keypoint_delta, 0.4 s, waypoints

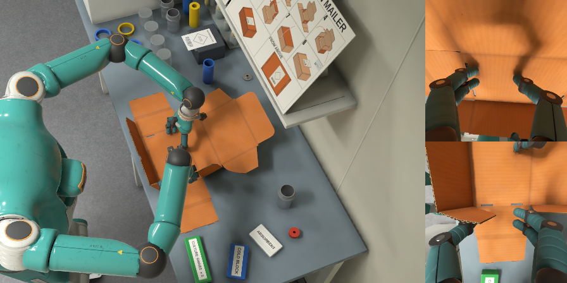R -47 1595 841, -3 97 23, 92 -7 39, 60, tips 0 -40 145, 12 38 147, -12 38 147. L -64 1640 1029, -26 96 -5, 35 4 -94, 59, tips 0 39 145, 12 -38 147, -12 -38 146. Base. Camera 1662, 3 85 53, 100 -4 0

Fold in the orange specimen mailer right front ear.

R481515551484494484475510481t500502500i500499500m500500500 L500512501498500495496500504t500502501i500504501m500500500 B500500500
